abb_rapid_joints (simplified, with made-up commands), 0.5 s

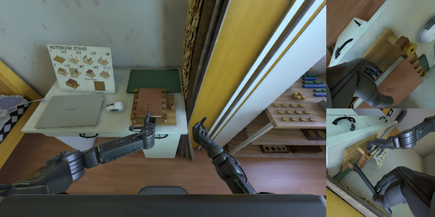R joints -31 25 -11 119 -31 11 -44, 408 -171 924, 99 -15 0, 15 99 0, 5, tips 13 29 104, 20 48 106, 6 45 106, -9 36 47, -19 35 43. L joints 28 25 -75 90 -28 -61 -96, 536 79 833, 99 -6 11, -11 -5 99, 52, tips 13 -7 105, 17 -72 105, 3 -72 105, -11 -72 102, -23 -74 92. Torso joints 794. Base. Head 0 54. Camera 125 -1 1454, 58 0 -81, 0 -100 0
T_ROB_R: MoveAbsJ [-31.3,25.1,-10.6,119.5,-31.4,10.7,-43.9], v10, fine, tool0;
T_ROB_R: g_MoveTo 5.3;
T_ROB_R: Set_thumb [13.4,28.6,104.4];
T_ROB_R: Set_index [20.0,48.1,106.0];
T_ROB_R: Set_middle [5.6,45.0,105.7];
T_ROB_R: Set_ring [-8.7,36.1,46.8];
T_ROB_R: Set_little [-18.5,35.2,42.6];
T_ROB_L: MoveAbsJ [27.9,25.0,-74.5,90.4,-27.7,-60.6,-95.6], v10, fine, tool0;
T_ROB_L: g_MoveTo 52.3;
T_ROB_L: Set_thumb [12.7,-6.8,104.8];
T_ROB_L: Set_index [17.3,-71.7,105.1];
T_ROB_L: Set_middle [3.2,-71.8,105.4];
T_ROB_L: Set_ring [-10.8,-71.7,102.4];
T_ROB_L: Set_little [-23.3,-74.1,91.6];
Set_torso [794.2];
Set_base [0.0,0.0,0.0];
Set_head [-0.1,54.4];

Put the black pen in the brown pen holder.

T_ROB_R: MoveAbsJ [-23.5,24.3,-15.4,116.3,-32.7,6.1,-44.0], v80, fine, tool0;
T_ROB_R: g_MoveTo 0.0;
T_ROB_R: Set_thumb [14.6,42.2,99.8];
T_ROB_R: Set_index [18.7,41.4,103.6];
T_ROB_R: Set_middle [4.9,38.6,102.4];
T_ROB_R: Set_ring [-8.8,36.3,46.5];
T_ROB_R: Set_little [-18.2,35.3,42.7];
T_ROB_L: MoveAbsJ [14.6,32.1,-68.5,109.3,-32.7,-68.1,-74.1], v200, fine, tool0;
T_ROB_L: g_MoveTo 52.1;
T_ROB_L: Set_thumb [12.7,-6.9,104.9];
T_ROB_L: Set_index [17.3,-71.8,105.1];
T_ROB_L: Set_middle [3.2,-71.3,105.4];
T_ROB_L: Set_ring [-10.8,-71.8,102.4];
T_ROB_L: Set_little [-23.4,-74.2,91.6];
Set_base [-0.1,0.0,0.0];
Set_head [-0.2,54.4];
